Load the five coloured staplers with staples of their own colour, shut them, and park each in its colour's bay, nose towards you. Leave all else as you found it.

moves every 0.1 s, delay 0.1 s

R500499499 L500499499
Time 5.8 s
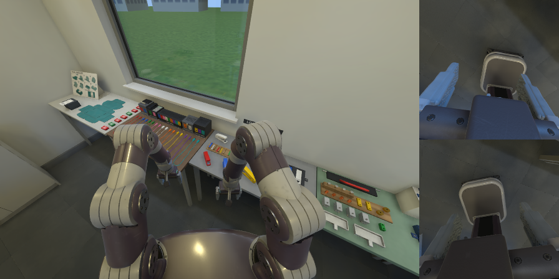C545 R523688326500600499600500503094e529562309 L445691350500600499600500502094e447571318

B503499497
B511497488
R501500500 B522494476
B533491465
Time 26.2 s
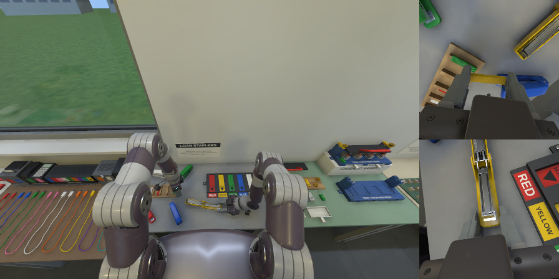C545 R512721325428568510514500599033e556613328 L456704342501600497549497413056e451581320

L566500481497465495500
L566500482498466495500
L566499482498467496500
L565500482498470496500
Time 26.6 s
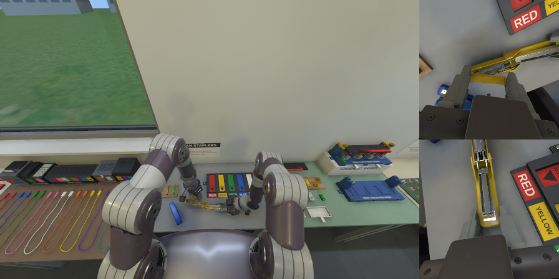C545 R512721325427568510514500599033e556613328 L482705334508600496584492446056e469580317

L558506484499475496500
L547512487499481496500
L529517493500489497500
L512519497
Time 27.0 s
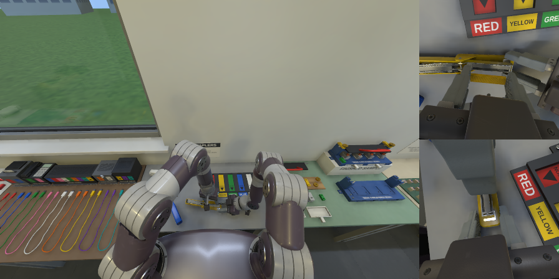C545 R512721325427568510514500599033e556613328 L504708328512599498596488476056e484583312

L502513499500499499500
hold
hold
hold
hold
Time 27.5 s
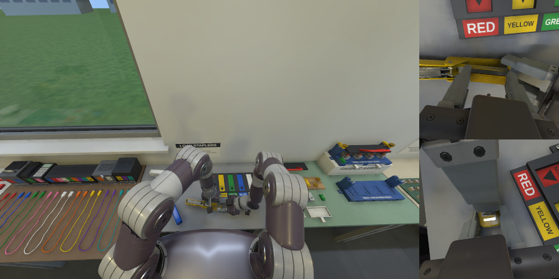C545 R512721325427568510514500599033e556613328 L505713328513599498597487478056e486589312

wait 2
L499503499493501501500
L498507499486502502500
L498508499482502502500
L499506499484502502500
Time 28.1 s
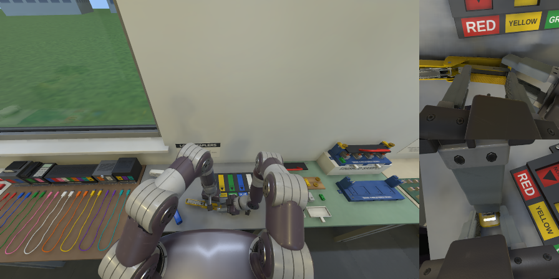C545 R512721325428568510514500599033e556613328 L505714328511599488597486478056e487591317

L499504499490502501500
L499503499
L500502500
L500501501
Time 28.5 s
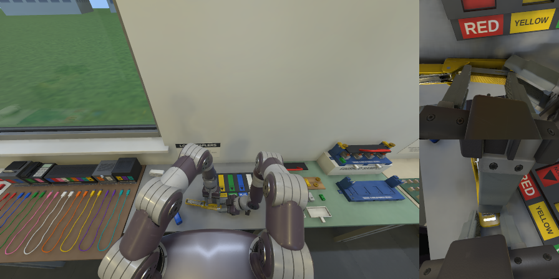C545 R512721324428568510514500599033e556613328 L505716328509596473596485478056e487596321

L500501501501500500500
L500501501503499500500
L501501501509498498500
L501500501514498497500
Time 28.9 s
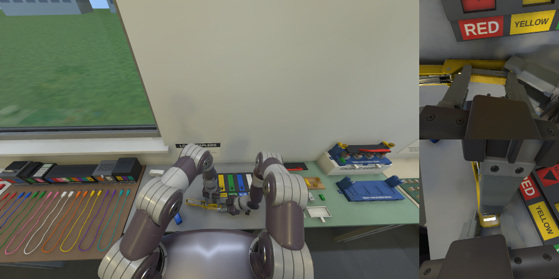C545 R512722325427568510514500599033e556613328 L505717328509596474596485478056e487596321

L501500501516498497500
L500500500515498498500
L499500500510498499500
L499500500504499499500
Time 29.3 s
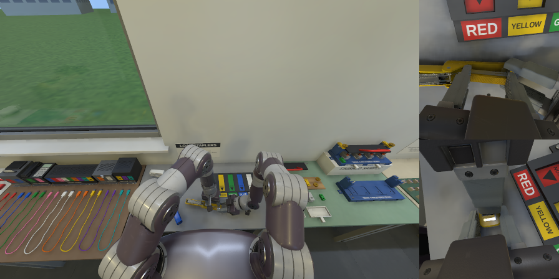C545 R513722325427568510514500599033e556613328 L505717328512599495597487478056e487592315

hold
hold
hold
hold
L499500499500500500510
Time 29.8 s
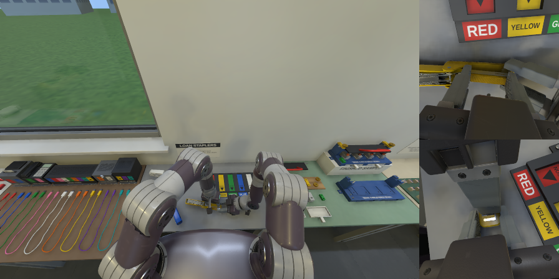C545 R512721325427568510514500599033e556613328 L505717328513599498597487478056e487592313

L499500499500500500506
hold
L501500499
hold
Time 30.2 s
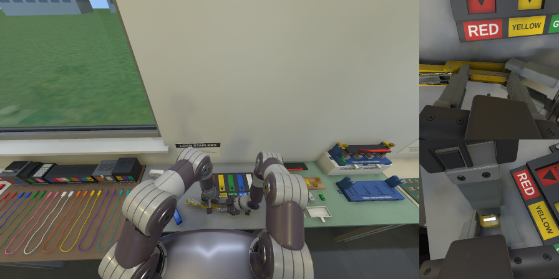C545 R513721325427568510514500599033e557613328 L505717328513599498597487478062e487592313

hold
L500498499
L498490499
L497481499
L497484499
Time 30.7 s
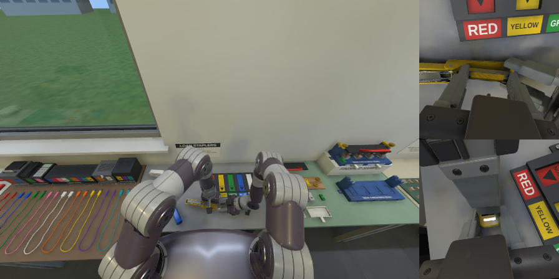C545 R512721325427568510514500599033e556613328 L504714328513599498597487478062e486591313

hold
hold
hold
hold
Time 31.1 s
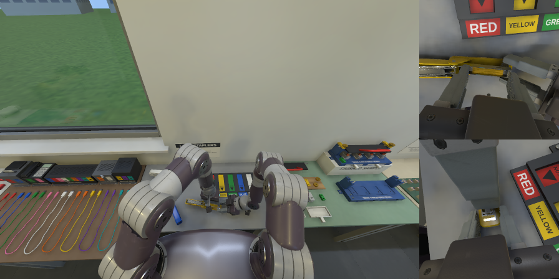C545 R512721325427568510514500599033e556613328 L504712328513599498597487478062e486587312

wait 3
L485495498501513501486
L470492498501527502500
L461493500502539503500
L459497502502545504500
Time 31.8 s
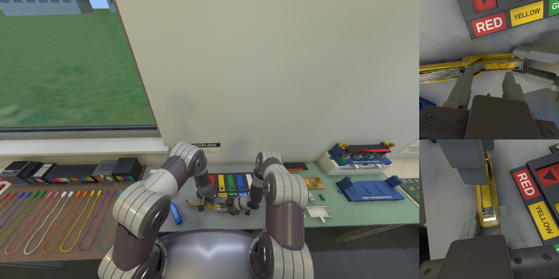C545 R512721325427568510514500599033e556613328 L496709328511599496588489455048e482585313

L460499503503548504500
L461500504504549504500
L460502504504549504500
L460505504505548503500
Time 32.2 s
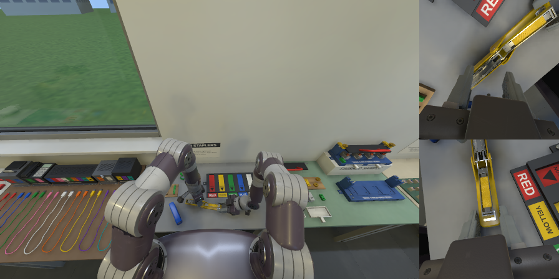C545 R513721324427568510514500599033e556613328 L480709330503600496539495408048e473584315

L466514504504540502500e481510513
L474522504503530501500e486519514
L485526502502517501500
L493525499501507500500
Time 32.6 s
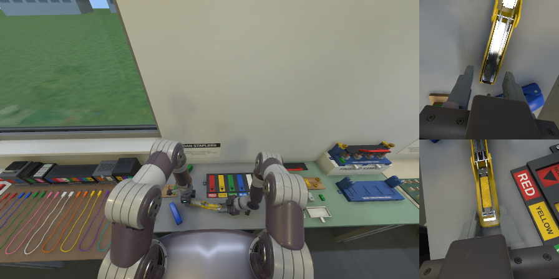C545 R513721324427568510514500599033e557613328 L468716332500600499489499401048e466588320

L499515499
L500505499500500500478
hold
L499499500
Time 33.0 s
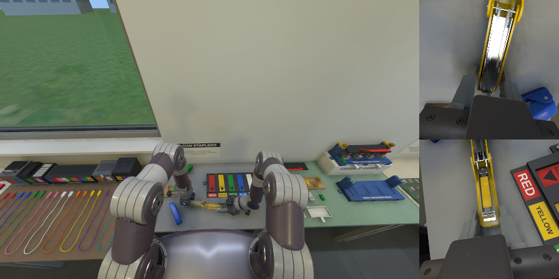C545 R513721324427568510513500599033e556613328 L467721332500600500486500401028e465594322

hold
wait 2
L498494500
L497488500
L498480500
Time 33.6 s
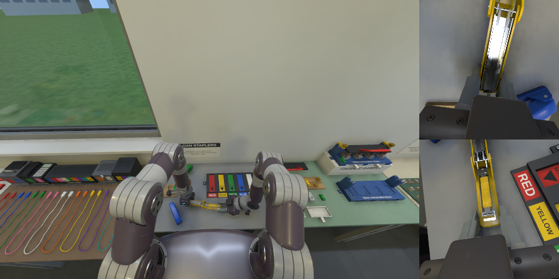C545 R512721324427568510514500599033e556613328 L467720332500600500486500401028e465594322

L500474499
L505468498
R502500499 L512465497
L522465496
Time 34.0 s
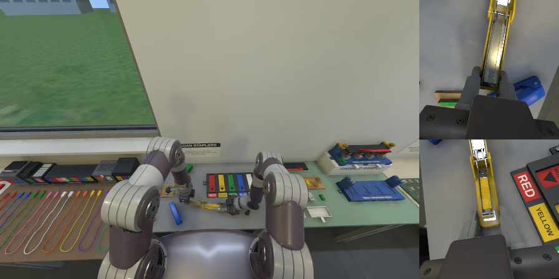C545 R512721324427567510514500599033e557613328 L469709332500600500486500401028e465585318

L530467495
L537473494
L542480493
L545490493
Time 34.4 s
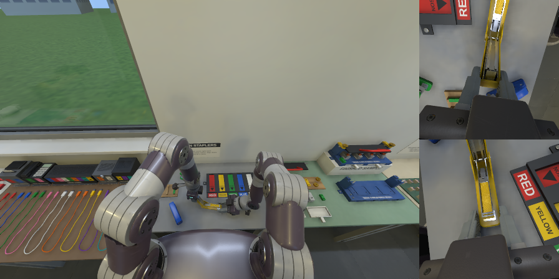C545 R513721325427568510514500599033e557613328 L481697330499600500486500401028e472574311

L546498493
L544508493
L540515493
L532520494500500498500
